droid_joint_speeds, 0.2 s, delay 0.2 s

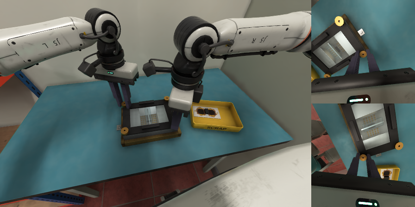R joints 108 50 -95 129 -75 89 -153, 331 -172 71, 0 0 -100, 79 -62 0, 23. L joints 99 4 -91 74 -81 93 -146, 479 -27 71, 0 1 -100, 58 81 0, 24. Torso joints 236. Base. Camera 145 -28 405, 64 -24 -73, -36 -93 0

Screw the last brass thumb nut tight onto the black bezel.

[0.00, 0.00, 0.00, 0.00, 0.00, 0.00, 0.00, 0.89, 0.00, 0.00, 0.00, 0.00, 0.00, 0.00, 0.00, 0.72, 0.000, 0.000, 0.000, 0.00]
